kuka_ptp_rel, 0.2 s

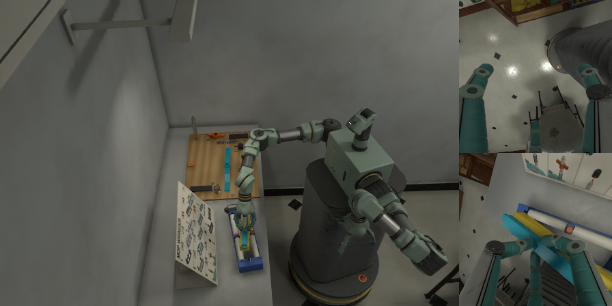R joints 92 13 -90 76 -107 75 -27, 598 72 159, 17 43 -89, -31 -83 -46, 18, tips 0 -12 142, 17 9 145, -16 9 145. L joints 153 76 -110 131 -108 145 -88, 253 360 329, 0 0 -100, 0 -100 0, 142, tips 0 82 147, 71 -41 147, -71 -41 147. Torso joints 305. Base. Camera 869 995 1624, -17 -69 -71, -95 29 -6

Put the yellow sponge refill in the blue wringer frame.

R: PTP_REL {A1 -1.04, A2 -1.27, A3 0.32, A4 -4.80, A5 4.29, A6 1.59, A7 -12.90}
R: GRIP(3.3)
L: PTP_REL {A1 -0.01, A2 -0.03, A3 0.04, A4 0.03, A5 0.06, A6 -0.03, A7 0.07}
